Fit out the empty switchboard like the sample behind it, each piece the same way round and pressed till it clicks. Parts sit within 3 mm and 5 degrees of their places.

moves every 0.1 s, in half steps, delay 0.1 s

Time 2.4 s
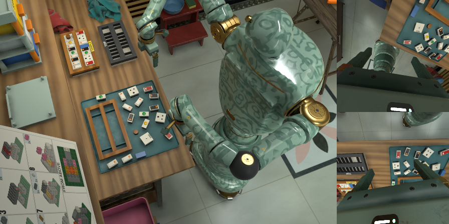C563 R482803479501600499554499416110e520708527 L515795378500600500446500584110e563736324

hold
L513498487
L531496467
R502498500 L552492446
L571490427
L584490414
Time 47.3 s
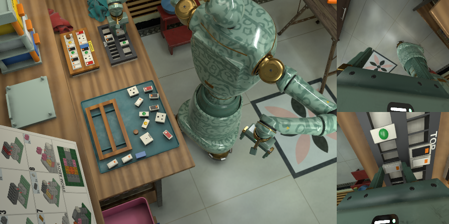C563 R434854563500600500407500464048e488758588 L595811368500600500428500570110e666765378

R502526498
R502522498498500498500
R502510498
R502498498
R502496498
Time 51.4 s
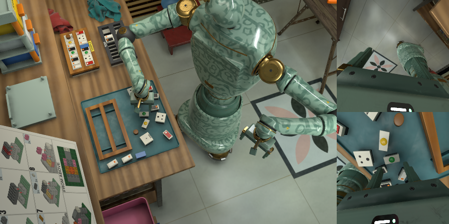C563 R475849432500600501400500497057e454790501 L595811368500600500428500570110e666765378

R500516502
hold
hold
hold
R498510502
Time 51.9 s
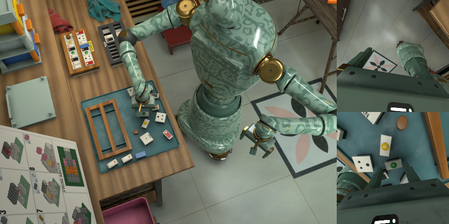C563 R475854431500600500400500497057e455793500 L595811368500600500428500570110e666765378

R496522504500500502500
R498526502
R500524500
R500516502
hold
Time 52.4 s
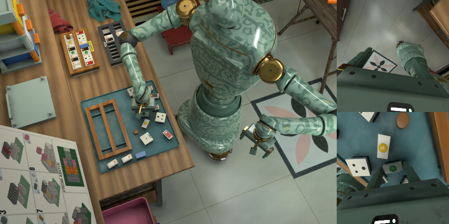C563 R474859431499600500400499497057e456795500 L595811368500600500428500570110e666765378

hold
R502498500500500500480
hold
hold
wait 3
R500478500
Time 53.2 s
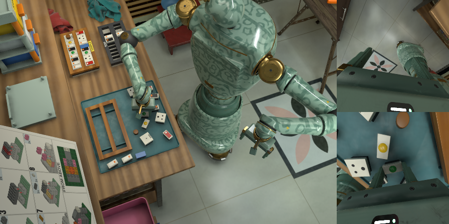C563 R474859431499600500400499497048e456795500 L595811368500600500428500570110e666765378

R500454502
R498432508500506500500
R493424518500514500500
R480434547500532498500
R467456577500554498500
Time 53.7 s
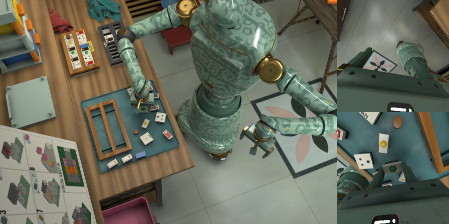C563 R474846433499600499400499502048e453789502 L595811368500600500428500570110e666765378

R458478594500566500500
R456494598502568500500
R456500600502570500500
R456500600500570500500
R456500600500570500500
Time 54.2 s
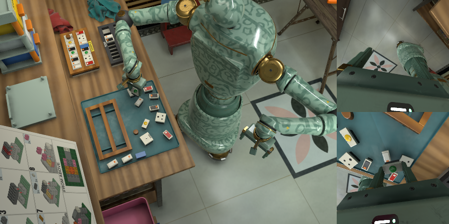C563 R463840456500600500417500556048e451786528 L595811368500600500428500570110e666765378

R456500598500568500500
R456500598500568500500
R456500598500570500500
R456500598500570500500
R456500598500568500500
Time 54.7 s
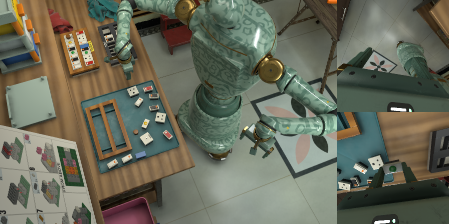C563 R450840483500600500469500595048e458780555 L595811368500600500428500570110e666765378

R456498598500568500500
R456498598500568500500
R456500598500568500500
R458500598500568500500
R458498600500570500500
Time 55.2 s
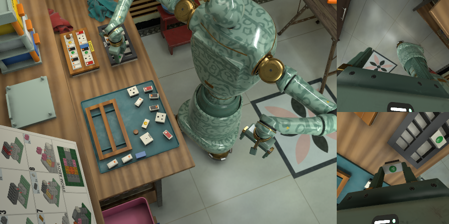C563 R438841509500600500533500594048e468767572 L595811368500600500428500570110e666765378

R458498600500570500500
R456500598502568502500
R458504594502566502500
R464514581500556500500
R473522563500544500500
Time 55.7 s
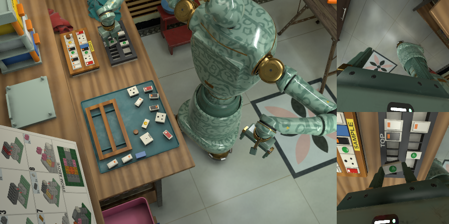C563 R426841535500600500583500555048e476757579 L595811368500600500428500570110e666765378

R484524535502526500500
R495522512
R500514502
hold
hold
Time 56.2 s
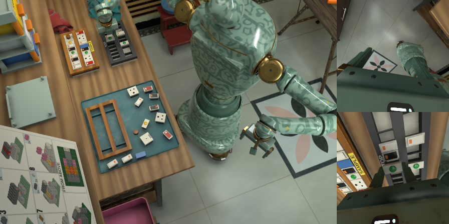C563 R422846544500600500593500536048e476758579 L595811368500600500428500570110e666765378

hold
hold
R500510496498500500500
R502522496496502500500
R502526498
R500522500
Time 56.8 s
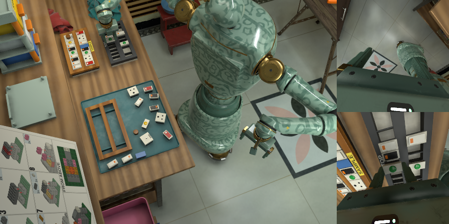C563 R422849544500600499593500536048e476759579 L595811368500600500428500570110e666765378

R500514498
hold
hold
hold
hold
R500512500
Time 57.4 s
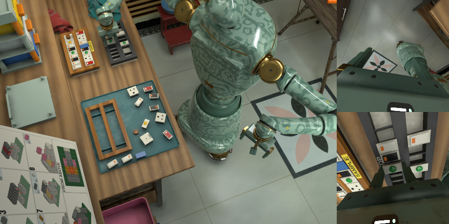C563 R422852543500600499594500535048e475760578 L595811368500600500428500570110e666765378

R500524500
R500528500
R500528500
R500528500
hold
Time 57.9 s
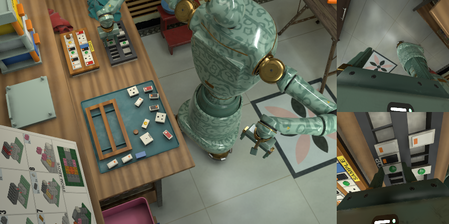C563 R422856544499600499594501535048e473762577 L596811368500600500428500570110e666765378

R500510500
R500500500
R500496500
hold
hold
R502498500
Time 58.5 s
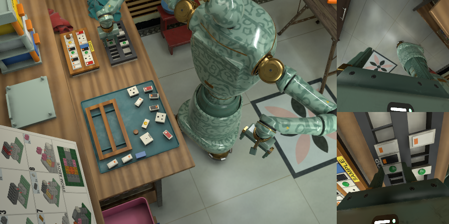C563 R422856544500600499594500535048e473762577 L595811368500600500428500570110e666765378

hold
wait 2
R502498500500500500510
R502498500500500500509
hold
R500500500
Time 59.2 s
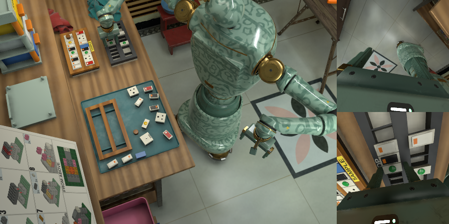C563 R423856544500600499594500535057e474762577 L595811368500600500428500570110e666765378

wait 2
R500476498500498500500
R502454492498494500500
R518450463500476500500
R533458427500456500500
R544476402500442500500
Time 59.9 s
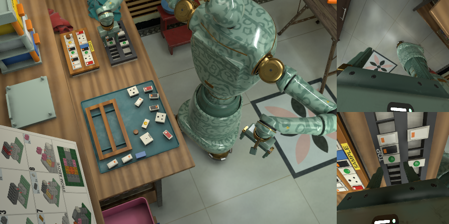C563 R425847538500600499588501547057e475759579 L595811368500600500428500570110e666765378

R549490390500434500500
R551498384502430500500
R553500384500430500500
R553500384500432500500
R551500384500432500500
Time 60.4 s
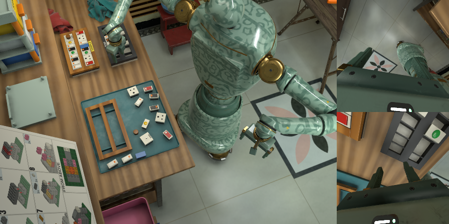C563 R439845508500600500544500590057e468767572 L595811368500600500428500570110e666765378

R551500382500430500500
R553500382500430500500e458566416
R553502384500430500500e460552404
R551506390500434500500
R540520412500446500500
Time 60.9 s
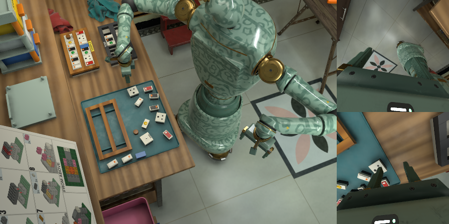C563 R453846477500600500480500598057e457785551 L595811368500600500428500570110e666765378

R529534437500462500500
R515536469498480500500
R504528490
R500514500
R500504502
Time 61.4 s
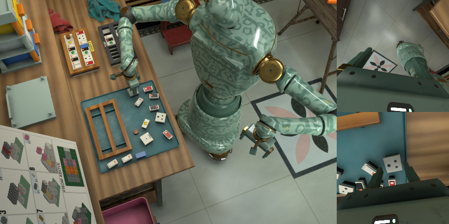C563 R458853465500600500457500590057e454792537 L595811368500600500428500570110e666765378

hold
hold
R502510502
R502522502502502502500
R500526502
R500524500500500500500
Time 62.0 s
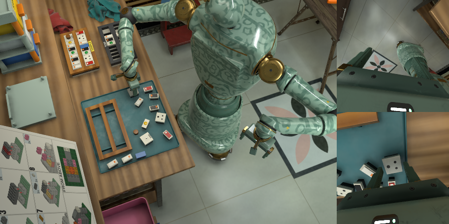C563 R458856465500600500457500590057e455793537 L595811368500600500428500570110e666765378

hold
hold
R500500502
R500500502500500500480
hold
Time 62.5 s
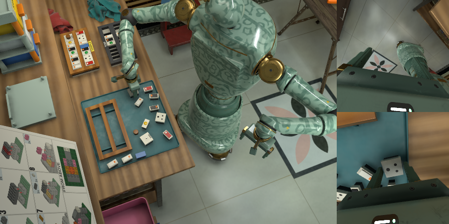C563 R458859465500600500457500590057e455795537 L595811368500600500428500570110e666765378

hold
hold
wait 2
R500478500
R500456500
R500434506500504500500
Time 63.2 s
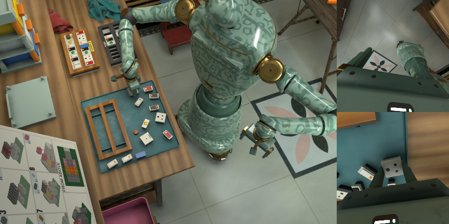C563 R458856465500600500457500590048e455794537 L595811368500600500428500570110e666765378

R497424518500510500500
R488436552500522500500
R480456585500536498500
R473476607500546498500
R471492615500550500500
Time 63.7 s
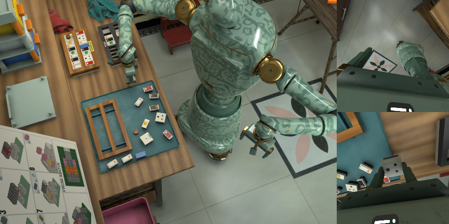C563 R455841479500600500477500597048e455785548 L595811368500600500428500570110e666765378

R471500615500550500500
R473500615500550500500
R471498615500550500500
R471498617502550500500
R471498615502550500500e558436549
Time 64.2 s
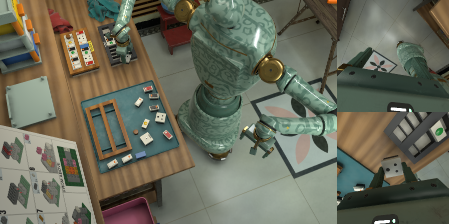C563 R447840509500600500524500597048e469766573 L595811368500600500428500570110e666765378

R473500615500550500500e560450545
R473500615500550500500
R473498615500550500500
R471498615500550500500
R471498615502550500500
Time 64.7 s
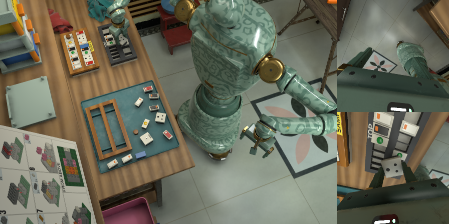C563 R439840540500600499566501575048e484752584 L595811368500600500428500570110e666764378

R473500613502550500500
R473504611500548500500
R476514593500540500500e512510509
R483522569502530500500
R490524538502518500500
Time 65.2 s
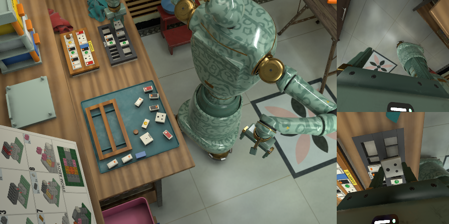C563 R432843568500600499591500541048e491749587 L595811368500600500428500570110e666765378

R497522514
hold
R500504498
hold
hold
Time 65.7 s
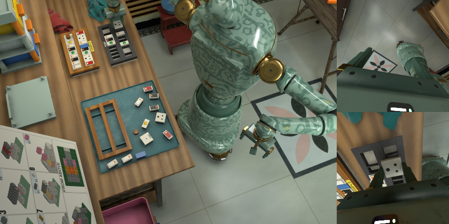C563 R431846571500600500593500536048e489752587 L595811368500600500428500570110e666765378

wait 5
R502510498498500502500
R502522496
R500528498498500502500
R500524500
R500514500
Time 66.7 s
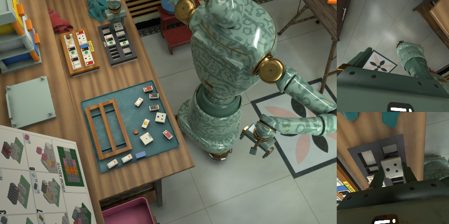C563 R431851571499600499593501536048e488753587 L595811368500600500428500570110e666765378

hold
hold
hold
R500510500
R500522498
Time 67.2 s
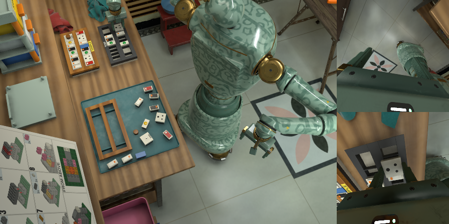C563 R431852571499600499593502536048e487754586 L595811368500600500428500570110e666765378

R500526498
R500524498
R500524500
R500526500
R500512498
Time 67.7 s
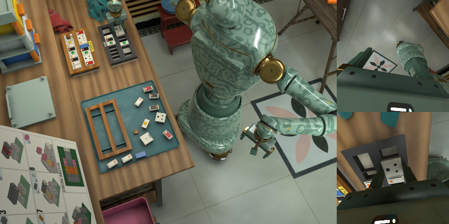C563 R431856571498600499593502536048e485756586 L596811367500600500428500570110e666765378

R500502498
R500498498
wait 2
R500498498498500500510
R500498498498500500509
hold
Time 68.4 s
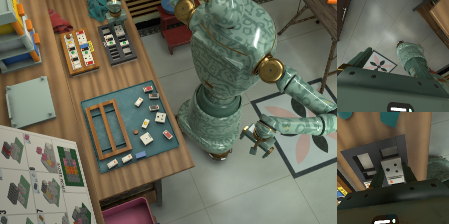C563 R431856571499600500593501536048e486755586 L595811368500600500428500570110e666765378

hold
hold
R502500500
R502500502
hold
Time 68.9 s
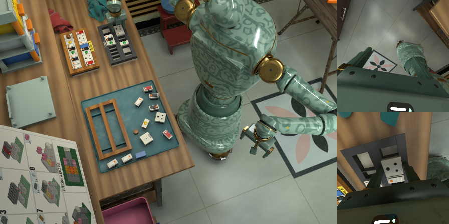C563 R431856571499600499593501536057e486755586 L595811368500600500428500570110e666765378

hold
hold
R502478500e512496507
R502458492500498502500
R512450464500494502500
R521456431500490500500
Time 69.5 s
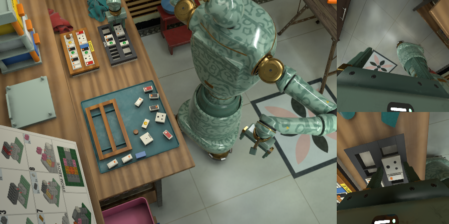C563 R431851570498600499593502536057e488754587 L595811368500600500428500570110e666765378

R528472403500486498500
R533490389500484498500
R533498385500482500500e474516489
R533500383500482500500
R533500381500482500500
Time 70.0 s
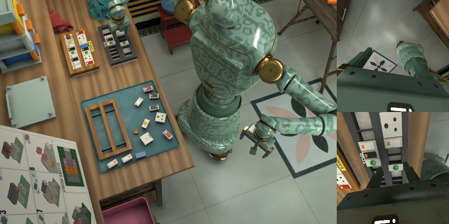C563 R439845545499600499588501548057e486752585 L595811368500600500428500570110e666765378

R535500381500482500500
R535500383498482500500
R535500383498482500500
R535500383500482500500
R535500383500482500500
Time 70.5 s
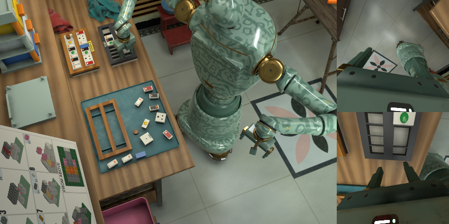C563 R448845513499600499578501563057e472763576 L595811368500600500428500570110e666765378

R535500383500482500500
R535498381500482500500
R533498381498482500500e452564398
R535500383498482500500e459548390
R535500383500482500500
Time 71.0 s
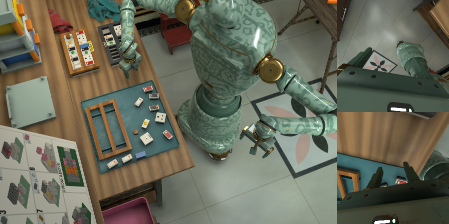C563 R457845485499600500567501574057e457783554 L595811368500600500428500570110e666765378

R535498383500482500500
R535498383500482500500
R537500383500482500500
R537500383500482500500
R535500385498482500500
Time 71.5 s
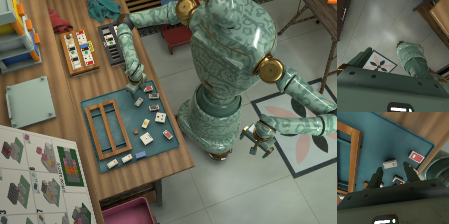C563 R467845450500600500553500585057e452791520 L595811368500600500428500570110e666765378

R535502385498482500500
R533508389498482500500
R528522411500486500500
R519534439498490502500e525502441
R507536470e513502473
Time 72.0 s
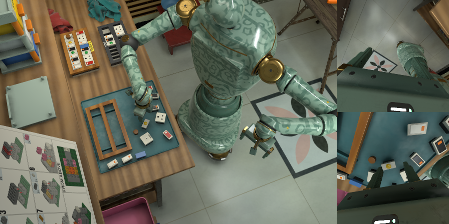C563 R476848421500600501539499592057e458793490 L595811368500600500428500570110e666765378

R500528492498498500500
hold
R500504502
hold
hold
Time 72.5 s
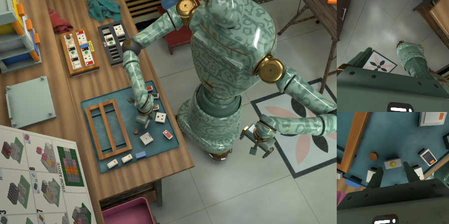C563 R477853417500600500536500593057e461793487 L595811368500600500428500570110e666765378

R500500502
hold
R500500502
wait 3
R500510502500502500500
R498522502
R498526502
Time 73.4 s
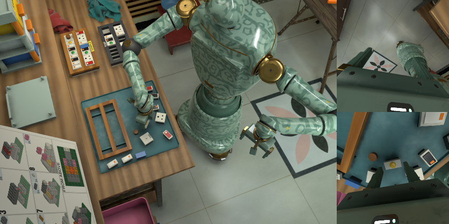C563 R477854417500600500537500593057e461794487 L595811368500600500428500570110e666765378

R500522500
R502514500
hold
hold
R498498502498500500480
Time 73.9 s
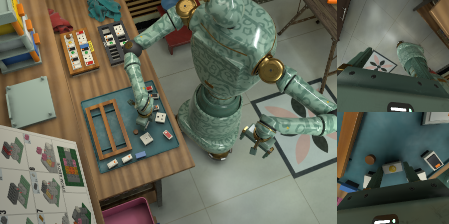C563 R477859417500600500537500593057e462797487 L595811368500600500428500570110e666765378

hold
hold
R502500500
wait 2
R502478500
R500454502
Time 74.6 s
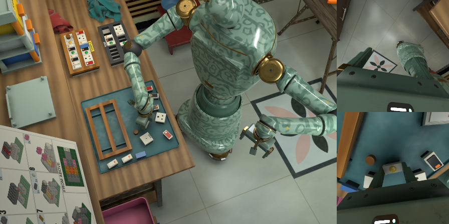C563 R477859417500600499537501593048e461797488 L595811368500600500428500570110e666765378

R496432508500498500500
R491422522502490498500
R478434555502474498500
R464456591502460500500
R453480610502452500500
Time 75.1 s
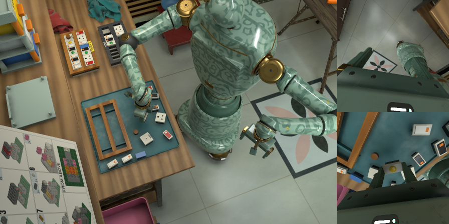C563 R475843423500600500528500596048e456787493 L595811367500600500428500570110e666765378

R451494616502448498500
R451500616502446498500
R453500618502446500500
R453500618502446500500
R451500618502448500500
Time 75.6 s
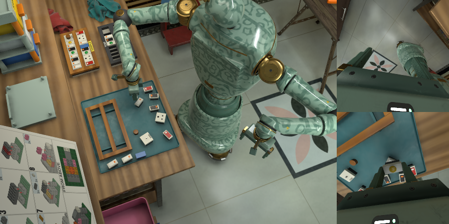C563 R462841453500600499481501598048e449780524 L595811368500600500428500570110e666765378

R451502618502448500500
R451500616502448500500
R453500616502446500500
R453500616502446500500
R453500616502448500500
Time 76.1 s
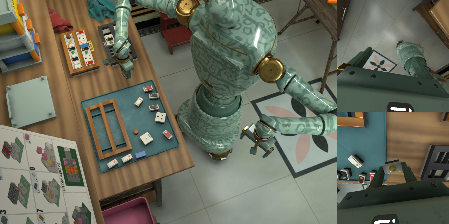C563 R448841484500600499436500577048e457773555 L595811368500600500428500570110e666765378

R453498614502448500500
R451500614502446500500
R451500614502446500500
R453498614502446500500
R453498616502446500500e544488540
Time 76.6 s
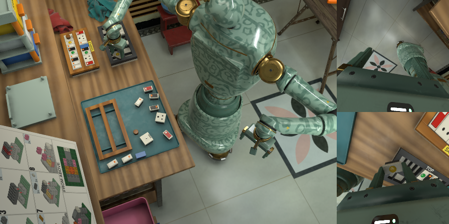C563 R435841515500600500407500538048e471768575 L595811368500600500428500570110e666765378

R453500616500446500500e541492534
R453500614500446500500
R453500614502446500500
R455504610502448500500
R462512594502456500500
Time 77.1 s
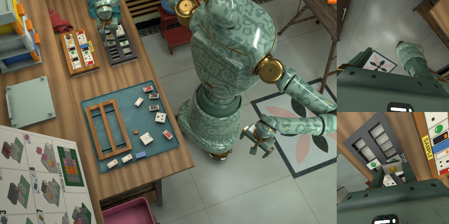C563 R423841543500600499400500494048e481764583 L595811368500600500428500570110e666765378

R471522573502466500500
R484526539502480500500
R493522512
R500514500
hold
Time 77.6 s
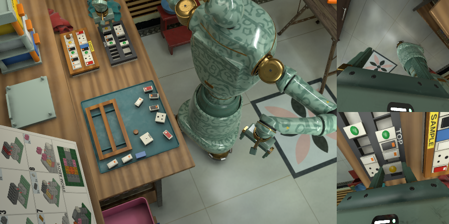C563 R415846562500600500407500464048e479764583 L595811368500600500428500570110e666765378

hold
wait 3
R500498498
hold
hold
hold
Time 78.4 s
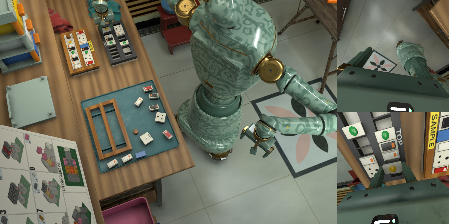C563 R415847562500600500407500464048e479765582 L595811368500600500428500570110e666765378

R500508500498500500500
R498518500
R498524500
R500522500
R502514500
